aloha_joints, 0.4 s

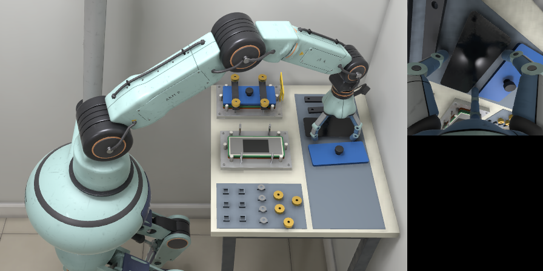R joints -17 44 69 -4 57 109, 573 177 18, 1 0 -100, -1 -100 0, 107, tips 0 -62 147, 53 31 147, -53 31 146. Torso joints 192. Base. Camera 194 -843 1209, 0 64 -77, 100 -1 -1
[-0.292, 0.760, 1.207, -0.070, 0.994, 1.908, 0.75, 0.000, -0.062, 0.147, 0.053, 0.031, 0.147, -0.053, 0.031, 0.146, 0.192, 0.000, 0.000, 0.000]

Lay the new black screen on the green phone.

[-0.292, 0.766, 1.208, -0.070, 0.986, 1.908, 0.70, 0.000, -0.054, 0.148, 0.050, 0.029, 0.147, -0.050, 0.029, 0.146, 0.192, 0.000, 0.000, 0.000]
